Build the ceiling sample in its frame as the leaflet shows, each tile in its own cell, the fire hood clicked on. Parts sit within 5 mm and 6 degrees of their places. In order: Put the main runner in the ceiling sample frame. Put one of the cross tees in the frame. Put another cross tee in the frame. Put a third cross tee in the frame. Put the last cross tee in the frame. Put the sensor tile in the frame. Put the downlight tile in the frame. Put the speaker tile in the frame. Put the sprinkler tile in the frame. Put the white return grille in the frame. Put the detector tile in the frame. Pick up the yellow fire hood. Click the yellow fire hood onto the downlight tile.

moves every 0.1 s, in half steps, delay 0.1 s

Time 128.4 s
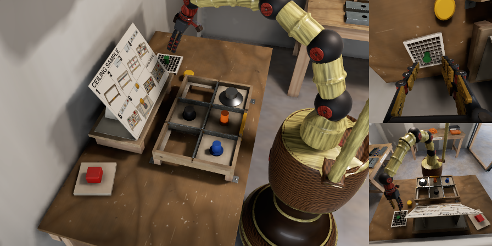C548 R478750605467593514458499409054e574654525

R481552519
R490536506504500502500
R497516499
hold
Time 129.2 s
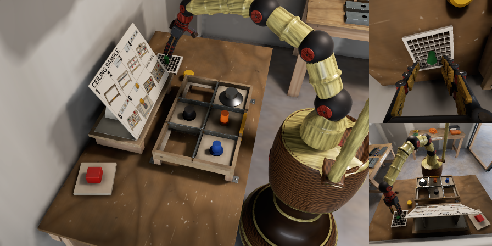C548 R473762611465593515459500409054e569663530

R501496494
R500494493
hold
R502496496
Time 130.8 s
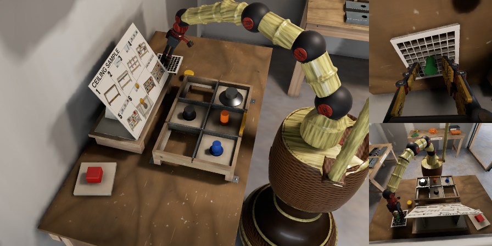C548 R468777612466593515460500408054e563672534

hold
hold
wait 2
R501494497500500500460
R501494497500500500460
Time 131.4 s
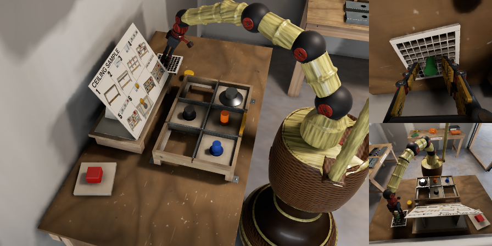C548 R468777612465593515460500408054e563673534

R501496497500500500460
hold
hold
R503494498501500502460
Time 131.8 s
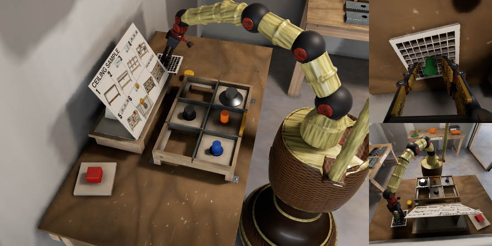C548 R468777612466593515460500408050e563673534

R503494498501500502460
R503494498500500500462
R501496497
hold
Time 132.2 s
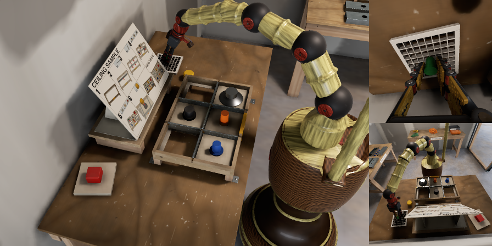C548 R468777612465593515460500408028e563673534

hold
hold
hold
hold
R502480496
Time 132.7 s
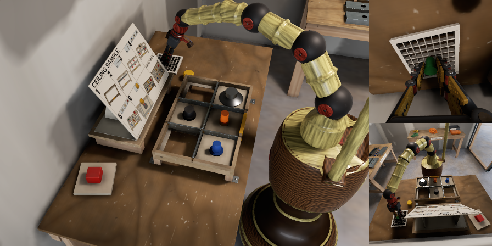C548 R468777612465593515460500408027e563673534

R503460498
R503426498
R507406496
R515390493
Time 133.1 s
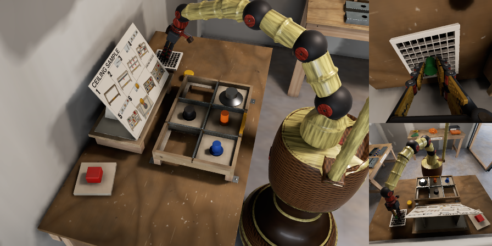C548 R468768612465592515460500408027e564669533

R528388492
R550398485498500501500
R572416479
R592448466
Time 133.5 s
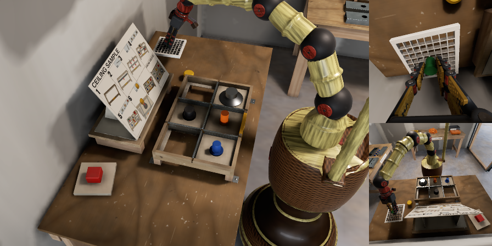C548 R475747610464592515460499408027e571656529

R599474454
R586494430498500501500
R566496409
R543498392499502498500
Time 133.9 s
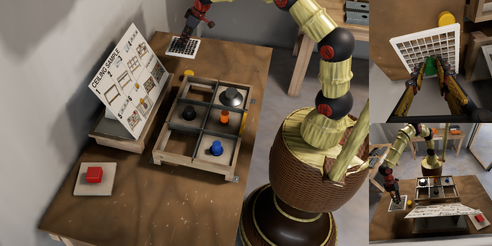C548 R493742599463592515460499408027e585642519

R528498386
R514498383497500499500
R507498383
R501496381
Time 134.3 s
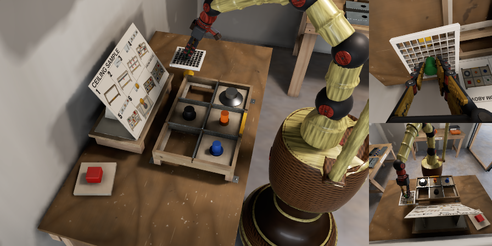C548 R497742576463592515459498409027e593633504

R497496382498502501500
R495496383
R495498383
R493498384
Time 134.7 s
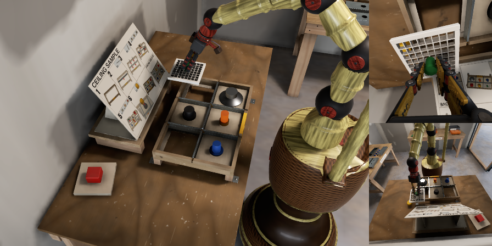C548 R496742552463592515458498409027e598629492

R494496386496500500500
R494496386
R494496386498500501500
R494496386498500501500
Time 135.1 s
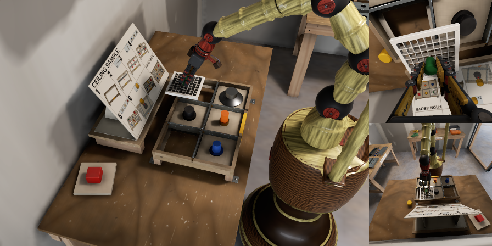C548 R494742528463592514458497409027e602626483

R494496386
R493496387497500502500
R493496387
R493496387
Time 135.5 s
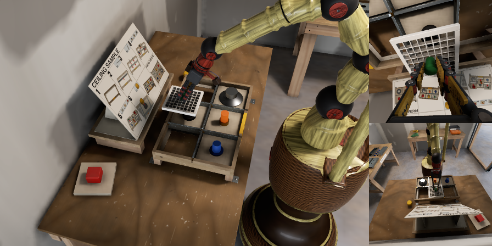C548 R491742504462591515457496410027e606624476

R495498387498500501500
R496502392
R496506396497500502500
R495516406
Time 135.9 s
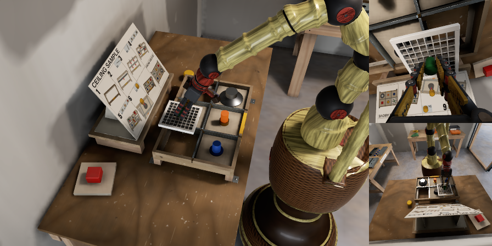C548 R490743481461591515457496410027e606625470

R495524421
R498530447
R500528474
R503516493498500501500
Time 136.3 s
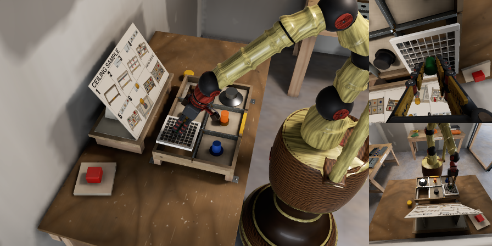C548 R488748466461591514457495410027e603627467

hold
hold
hold
hold
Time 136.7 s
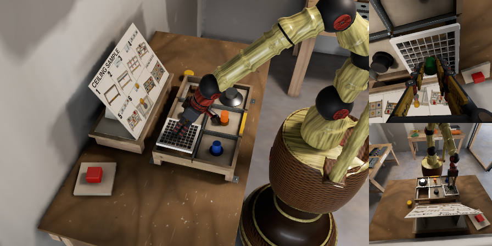C548 R488750466461591513457494410027e602627466

R502496503
R503496505
R503496505
hold
hold
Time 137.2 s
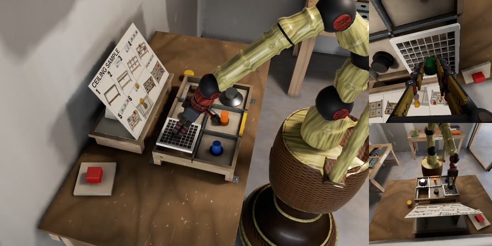C548 R488750466461591513457494410027e602627466

R501500497
R501504494
R502506496
R502506499500500500500
